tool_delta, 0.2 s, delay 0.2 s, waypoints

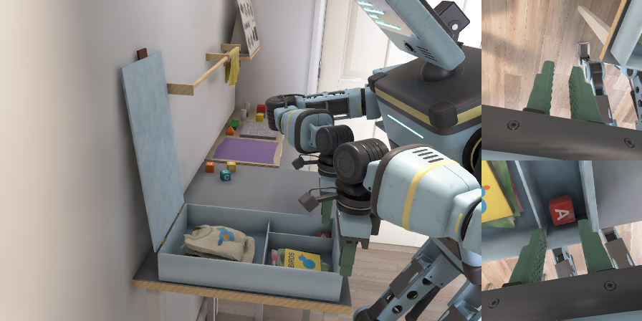R 241 544 968, 1 100 0, 14 0 99, 36. L 211 469 650, 0 100 0, 15 0 99, 18. Base. Camera 648, 1 38 92, 100 -4 0

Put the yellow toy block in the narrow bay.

R535535480501501499504 L500500500500500500500 B500500500
